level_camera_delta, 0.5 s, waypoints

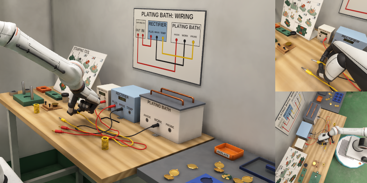R -268 487 1379, -34 91 24, 62 3 78, 0, tips 24 52 154, 26 78 156, 9 64 89, -14 61 79, -31 59 72. Base. Camera 1323, 1 26 97, 100 -2 0

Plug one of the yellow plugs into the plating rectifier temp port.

R530475492493541499500t504523488i505478486m500500500r500500500l501500501 B500500500
